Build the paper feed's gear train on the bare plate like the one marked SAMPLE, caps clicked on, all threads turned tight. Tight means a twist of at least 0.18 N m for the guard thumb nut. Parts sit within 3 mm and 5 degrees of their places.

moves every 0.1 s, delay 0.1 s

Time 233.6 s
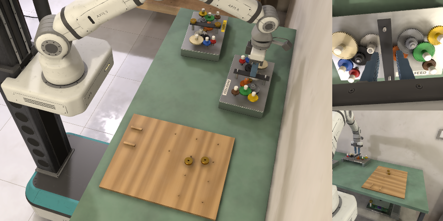C550 R581740496500600500469500405029e496646495

R475488456500484500500
R471497451500482500500
R470503450500481500500
R471503449500481500500
R471505449500481500500
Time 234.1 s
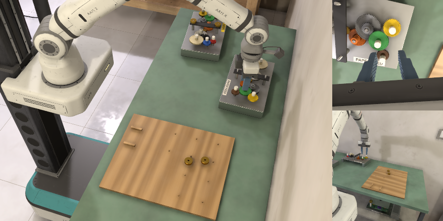C550 R568736473501600500498500400036e487634485

R470508449499481500500
R471513450499481500500
R472514451500481500500
R472516451500481500500
R471516451499481500500
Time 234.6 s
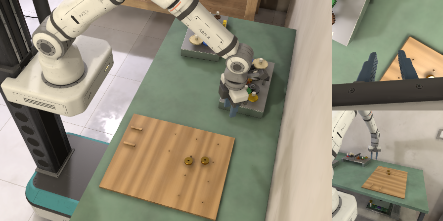C550 R553742447501600501532501405036e480630472

R471516451499481500500
R471516451499482500500
R472517451500482501500
R473515454500482500500
R478512463500486500500
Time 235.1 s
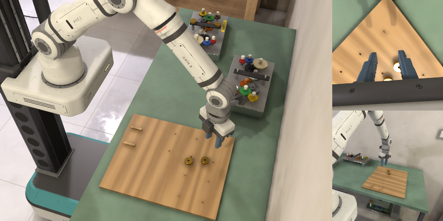C550 R538750422500600501561501421036e476631458

R484508474499490500500
R492504486
R498501496499498500500
R500500500
hold
